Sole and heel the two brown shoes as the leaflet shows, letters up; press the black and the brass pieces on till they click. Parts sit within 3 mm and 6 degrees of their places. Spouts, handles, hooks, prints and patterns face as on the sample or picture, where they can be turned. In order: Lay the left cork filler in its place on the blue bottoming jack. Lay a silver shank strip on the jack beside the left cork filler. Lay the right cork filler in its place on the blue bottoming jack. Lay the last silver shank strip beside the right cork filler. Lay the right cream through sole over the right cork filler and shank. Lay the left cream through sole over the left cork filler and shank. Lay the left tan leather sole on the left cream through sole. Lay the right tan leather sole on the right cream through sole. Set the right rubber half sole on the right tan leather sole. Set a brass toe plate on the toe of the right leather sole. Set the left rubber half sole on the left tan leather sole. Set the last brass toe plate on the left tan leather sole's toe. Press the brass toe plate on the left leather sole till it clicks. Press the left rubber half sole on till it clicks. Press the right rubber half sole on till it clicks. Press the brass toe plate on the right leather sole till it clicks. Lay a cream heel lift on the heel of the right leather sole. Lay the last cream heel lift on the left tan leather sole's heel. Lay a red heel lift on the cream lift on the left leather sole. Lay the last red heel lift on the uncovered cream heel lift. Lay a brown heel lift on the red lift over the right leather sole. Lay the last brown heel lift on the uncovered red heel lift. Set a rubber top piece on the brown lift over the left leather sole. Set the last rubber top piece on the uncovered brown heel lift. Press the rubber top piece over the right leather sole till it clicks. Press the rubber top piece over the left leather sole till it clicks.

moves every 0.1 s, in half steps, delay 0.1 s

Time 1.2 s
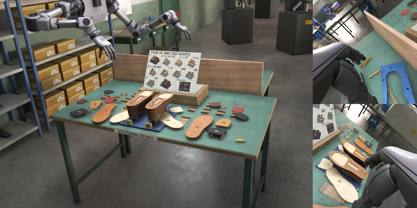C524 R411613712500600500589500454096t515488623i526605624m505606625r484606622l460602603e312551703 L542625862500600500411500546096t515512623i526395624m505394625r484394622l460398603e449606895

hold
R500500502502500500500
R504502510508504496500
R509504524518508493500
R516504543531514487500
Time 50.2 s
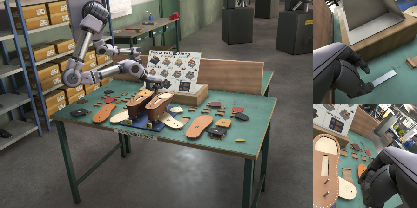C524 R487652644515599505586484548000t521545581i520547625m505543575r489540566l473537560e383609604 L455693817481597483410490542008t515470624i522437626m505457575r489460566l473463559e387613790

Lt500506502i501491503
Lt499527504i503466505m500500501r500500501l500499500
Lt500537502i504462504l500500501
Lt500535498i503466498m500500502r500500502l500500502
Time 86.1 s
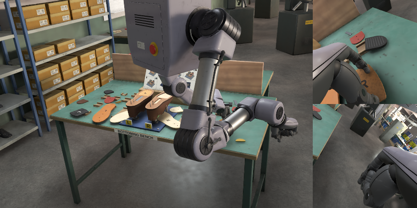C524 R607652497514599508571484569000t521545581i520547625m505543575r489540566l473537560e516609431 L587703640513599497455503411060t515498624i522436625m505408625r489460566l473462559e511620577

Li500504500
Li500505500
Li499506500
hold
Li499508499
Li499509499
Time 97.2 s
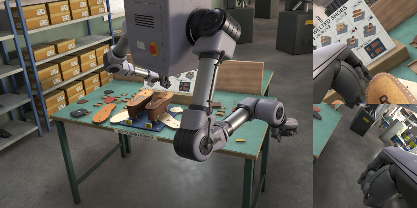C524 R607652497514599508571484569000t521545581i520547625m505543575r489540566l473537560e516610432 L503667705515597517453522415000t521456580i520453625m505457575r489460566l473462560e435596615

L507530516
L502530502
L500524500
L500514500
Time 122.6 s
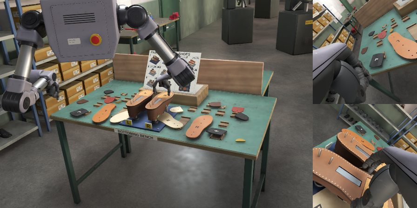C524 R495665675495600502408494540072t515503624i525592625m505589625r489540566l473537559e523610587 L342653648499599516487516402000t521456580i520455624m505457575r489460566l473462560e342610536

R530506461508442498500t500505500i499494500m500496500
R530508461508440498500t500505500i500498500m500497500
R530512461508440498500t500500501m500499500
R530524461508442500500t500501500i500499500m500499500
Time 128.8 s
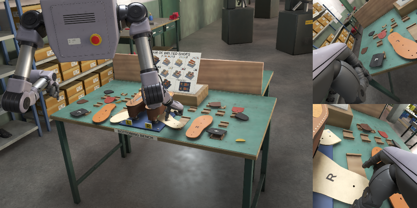C524 R510694645491598515588501547060t515494624i525594628m505544574r489540566l473538560e485616550 L342653648499599516487516402000t521456580i520455624m505457575r489460566l473462560e342610536

R493540514
R493542512
R496538510
R496528506
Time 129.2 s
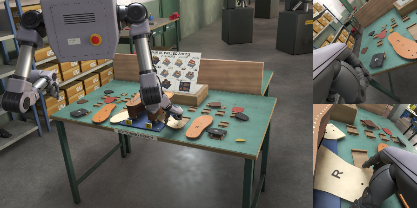C524 R509702648491598515588501547060t515494624i525594628m505544574r489540566l473538560e483619555 L342653648499599516487516402000t521456580i520455624m505457575r489460566l473462560e342610536

R498518502
R498510500i501505498
Ri500504498
R500500500
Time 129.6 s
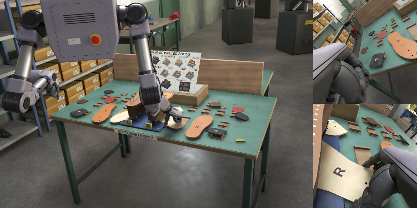C524 R509706648491598515588501547061t515494624i525595627m505544574r489540566l473538560e482620558 L342653648499599516487516402000t521456580i520455624m505457575r489460566l473462560e342610536

Rt500503500i501506498
Rt500505500i500503498
Rt500505500i500503498
Rt500504500
Rt500501500i501506498
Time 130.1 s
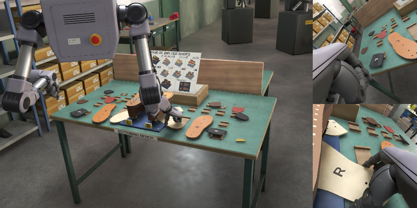C524 R509706648491598515588501547056t515498624i525595627m505544574r489540566l473538560e482620558 L342653648499599516487516402000t521456580i520455624m505457575r489460566l473462560e342610536

Rt500505501i500502500m500500499r500500499l500500499
Rt500509501i500497500m500500497r500500497l500500497
Rt500510501i500496501
R500498500i500494501m500500497r500500497
R500494500t501508500i500493501m500500497r500500497l500500498
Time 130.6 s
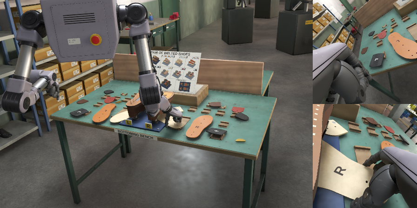C524 R509706648491598515588501547053t515502625i525596627m505544572r489540564l473538557e482620558 L342653648499599516487516402000t521456580i520455624m505457575r489460566l473462560e342610536

R502490500t501507500m500500497r500500497l500500498
R504486496m500500497r500500497l500500498
R508486490t501508500i499493501m500500497r500500497l500500498
R515490483m500500497l500501498
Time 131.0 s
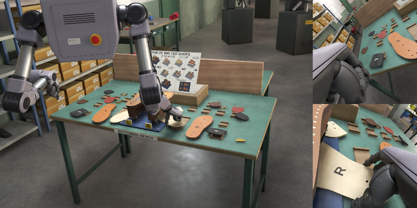C524 R509704648491598515588501547052t515503625i525596627m505544568r489540560l473538555e483620557 L342653648499599516487516402000t521456580i520455624m505457575r489460566l473462560e342610536

R523496477t501509501i499492501m500500497r500501497l500501498
R527500473
R527500471m500501497l500501498
R525500471t501509500r500501499
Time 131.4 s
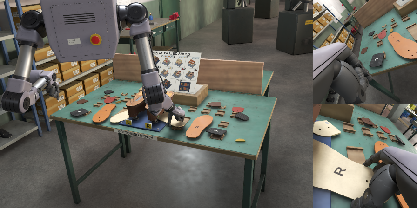C524 R513703644491598515588501547052t515503625i525595627m505544565r488541557l473539553e487617553 L342653648499599516487516402000t521456580i520455624m505457575r489460566l473462560e342610536

R523500475
R519504483
R513508489
R504512492
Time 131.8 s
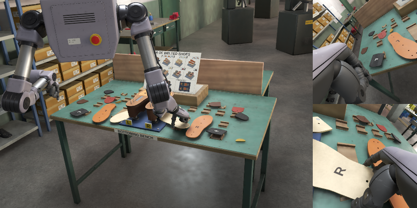C524 R518703638491598515588501547052t515503625i525595627m505545563r488542556l472539551e492615550 L342653648499599516487516402000t521456580i520455624m505457575r489460566l473462560e342610536

R502510496
R500506500
hold
hold
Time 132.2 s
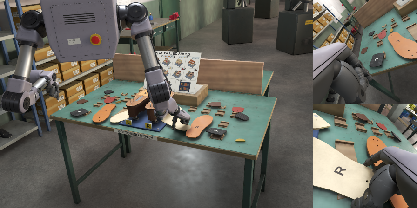C524 R519705637491598515588501547052t515503625i525595627m505545563r488542556l472539551e492615550 L342653648499599516487516402000t521456580i520455624m505457575r489460566l473462560e342610536

Rr500501500l500501500
Rt501504500i500497500
Rt500499500i500501500r500499500l500499500
Rr500499500l500499500
Rt500499500
Rt500499500i500500501
Rt500498500i500501500
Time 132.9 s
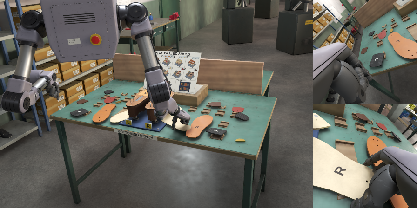C524 R519705637491598515588501547055t514501624i525597627m505545563r488542556l473539551e492615550 L342653648499599516487516402000t521456580i520455624m505457575r489460566l473462560e342610536

Rt500498500i500502500
Ri500501500
R500490498m500500501
R502474496t500496500i500502499m500499505r500499505l500499504
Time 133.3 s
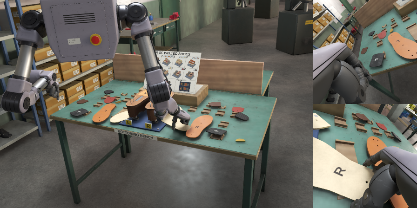C524 R519705638491598515588501547057t514499624i525599627m505545563r488542556l473539551e492615550 L342653648499599516487516402000t521456580i520455624m505457575r489460566l473462560e342610536

R506460490t500495500m500498507
R509450484t501495500i500502499m500498508r500499505l500498505
R509452482m500500506r500500506l500499505
R509460486i500503499m500501504l500500504
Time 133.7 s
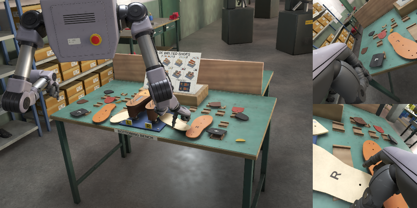C524 R520696635491598515588501547060t515494624i525596627m505543571r489540561l473537556e496610543 L342653648499599516487516402000t521456580i520455624m505457575r489460566l473462560e342610536

R504474492
Rr500500501
Rm500500501
hold
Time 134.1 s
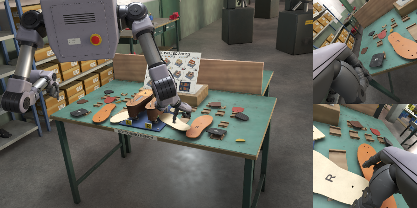C524 R521691633491598515588501547061t515493624i525596627m505544573r489541566l473538559e498608541 L342653648499599516487516402000t521456580i520455624m505457575r489460566l473462560e342610536

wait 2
Ri501506498
Rt500499500m500500507
Rt500497499i501507498m500507526
Rt500496499i501508498m500532545
Rt500496499i501508498m500556543
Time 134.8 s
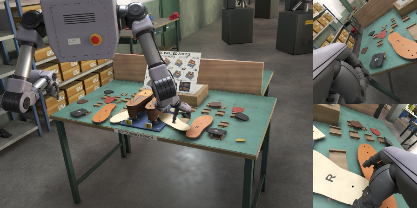C524 R521691634491598515588501547065t515492624i525598627m505545591r489540566l473538559e498608541 L342653648499599516487516402000t521456580i520455624m505457575r489460566l473462560e342610536

Rt500497499m500551524
Rm500534505
Rm500515499
hold
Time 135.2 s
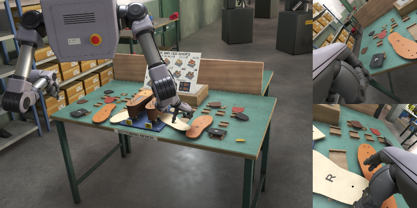C524 R521691634491598515588501547096t515488623i526604625m505600626r489540566l473538559e498608541 L342653648499599516487516402000t521456580i520455624m505457575r489460566l473462560e342610536

Rt500507501i500499500m500497500
R500498502498492500500i500496500
R500494506498480498500t500506501i500496500m500495500
R498490508498468498500i500500499m500496500
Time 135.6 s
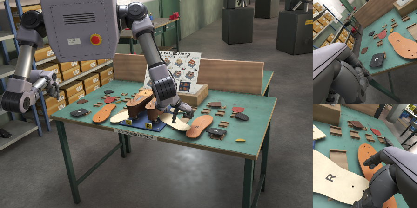C524 R521691634491599514587501549092t515493624i525600626m505602625r489540566l473538559e498608541 L342653648499599516487516402000t521456580i520455624m505457575r489460566l473462560e342610536

R494488510498460498500
R493484514498450496500i500504498
R491482516498444496500t500501500i501507498
R491482516498440496500t500500501i501505498
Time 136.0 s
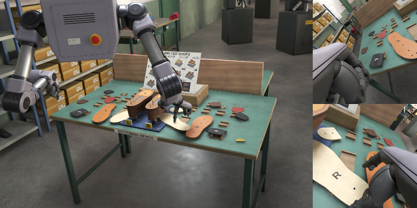C524 R520689636490599510569500573086t515495624i525595627m505599625r489540566l473538559e505604540 L342653648499599516487516402000t521456580i520455624m505457575r489460566l473462560e342610536

R491482516498438494500t500498500m500502500
R491482516498438494500t500494499i501506498m500505500
R491482518500438494500t500495499m500505500
R491482518500438494500
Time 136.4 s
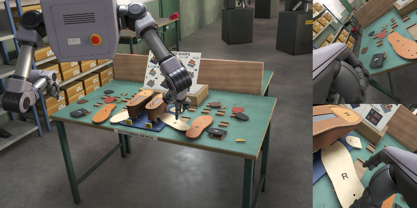C524 R518684639491600503524499597092t515492624i525598627m505602625r489540566l473538559e518598543 L342653648499599516487516402000t521456580i520455624m505457575r489460566l473462560e342610536

R491482516500438494500
R491482516500438496500
R491482514502438496500
R489482514502438496500
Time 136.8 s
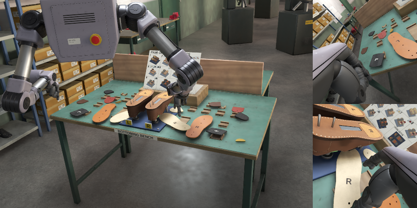C524 R516681642494600501484498599096t515490624i525599626m505604625r489540566l473538559e527593548 L342653648499599516487516402000t521456580i520455624m505457575r489460566l473462560e342610536

R489482514502438496500
R491482516504438496500
R493482516504440496500
R491482514504440496500
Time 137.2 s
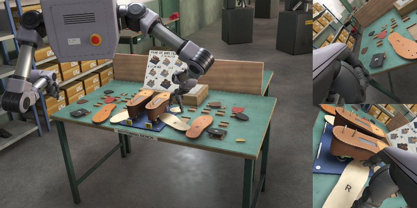C524 R514677646497600502441497581096t515490624i525599626m505604625r489540566l473538559e540586559 L342653648499599516487516402000t521456580i520455624m505457575r489460566l473462560e342610536

R491482514504438498500
R491482514504438498500
R491482516504438498500
R493486516504438500500
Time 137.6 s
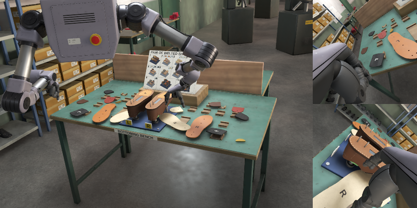C524 R512673649498600505412496546096t515490624i525599626m505604625r489540566l473538559e545583569 L342653648499599516487516402000t521456580i520455624m505457575r489460566l473462560e342610536

R493488516504438500500
R493492514504438500500
R491500514504440500500
R493520516504440502500
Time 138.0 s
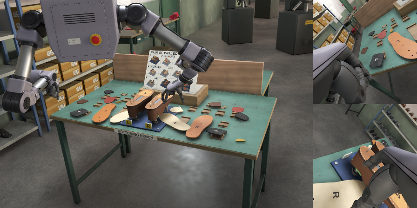C524 R510670652495600508400495502096t515490624i525599626m505604625r489540566l473538559e541592577 L342653648499599516487516402000t521456580i520455624m505457575r489460566l473462560e342610536

R493540516504440502500
R493562512504454500500
R496576508502470500500
R496570504500482500500
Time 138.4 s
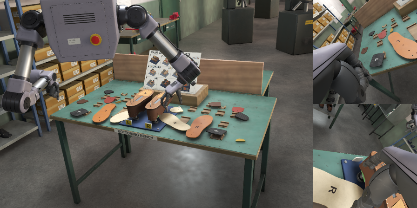C524 R509678655490599509408494461096t515490624i525599626m505604625r489540566l473538559e526607588 L342652648498599516487516402000t521456580i520455624m505457575r489460566l473462560e342610536

R496550504500490498500
R500528500500494498500
R502512498500498498500
hold
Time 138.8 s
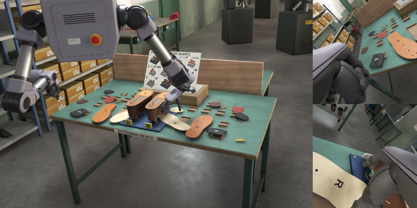C524 R508690656489599508412494452096t515490624i525599626m505604625r489540566l473538559e516614595 L342653648499599516487516402000t521456580i520455624m505457575r489460566l473462560e342610536

hold
R500510496
R504524492500502498500
R506536490500502496500
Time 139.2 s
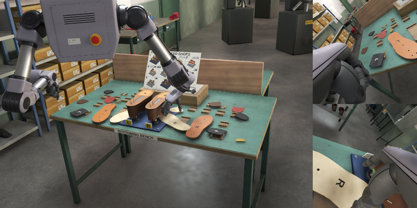C524 R508690655490599508412495452096t515490624i525599626m505604625r489540566l473538559e516614595 L342653648499599516487516402000t521456580i520455624m505457575r489460566l473462560e342610536

R508542490500502496500
R504544492500502496500
R502544496
R500534500
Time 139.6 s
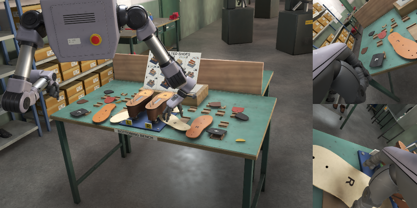C524 R510699653492599508411497454096t515490624i525599626m505604625r489540566l473538559e512616596 L342653648499599516487516402000t521456580i520455624m505457575r489460566l473462560e342610536

R500522502
R500510502
hold
hold
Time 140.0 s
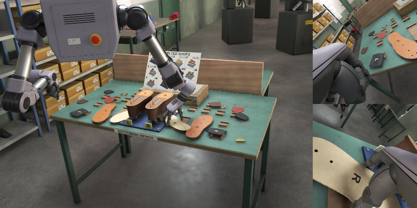C524 R510704654493599508411497454096t515490624i525599626m505604625r489540566l473538559e509617600 L342653648499599516487516402000t521456580i520455624m505457575r489460566l473462560e342610536

Rt500504501i500503499m500498500
Rt500507501i500500499m500495500
Rt500507501i500500499m500495500
Rt500505500i500501499m500495500
Rt500499500i501506498m500495500
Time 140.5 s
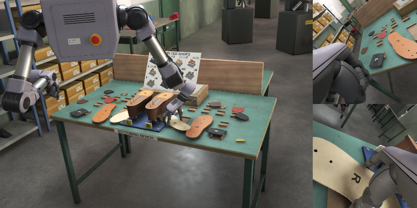C524 R510704654493599508411497454087t515496625i525596627m505599625r489540566l473538559e509617600 L342653648499599516487516402000t521456580i520455624m505457575r489460566l473462560e342610536

Ri501507498m500495500
Rt500504500i501506498m500499500
Rt500513502i500501500m500498501r500500499l500500499
Rt500519502i500496501m500495501r500500497l500500497
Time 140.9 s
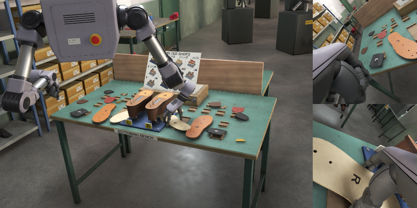C524 R510704654493599508411497454087t515496624i525599626m505597625r489540566l473538559e509617600 L342653648499599516487516402000t521456580i520455624m505457575r489460566l473462560e342610536

Rt500517501i500496501m500491500
Rt500513501i500496501m500489500r500500497
R500496498500500496500t501509501i500497501m500490500r500500497l500500498
R500492498500500494500t501510500i500495501l500500498
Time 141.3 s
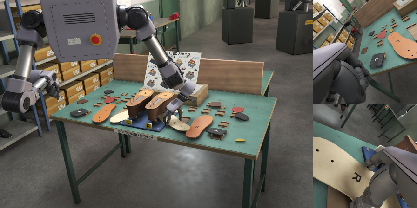C524 R510704654492599508411497454081t515501625i525599627m505597625r489540563l473538556e509617600 L342653648499599516487516402000t521456580i520455624m505457575r489460566l473462560e342610536

R506490496500500494500t501512500m500491500r500500497l500500498
R516488495500500494500r500501497l500501498
R525492487t500511500i500498500l500501498
R531498481t500510499i500498499m500495500r500501498l500501498
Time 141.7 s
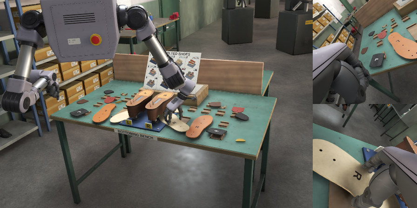C524 R512702653497600508411501454063t516511625i524591628m505588625r488541558l473538554e512616596 L342653648499599516487516402000t521456580i520455624m505457575r489460566l473462560e342610536

R539498480t500509498i500497498m500494499r500501498l500501498
R545496478t500495499i501512497m500499500r500499508l500499507
R529498485t499495500i501511497m500498500
Rt499498501i501506498m500496501
